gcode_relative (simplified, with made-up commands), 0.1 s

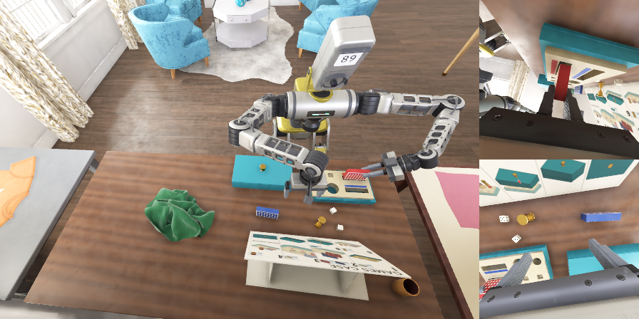R 472 -123 934, 0 0 -100, 0 -100 0, 110. L 345 169 874, -5 -85 -53, 100 -6 0, 19. Base. Camera 823 -310 1674, -57 -6 -82, -2 100 -6

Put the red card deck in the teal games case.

T2 G91 G1 X0.2 Y0.0 Z-2.2 A-0.2 B-0.1 C0.0 S13.7
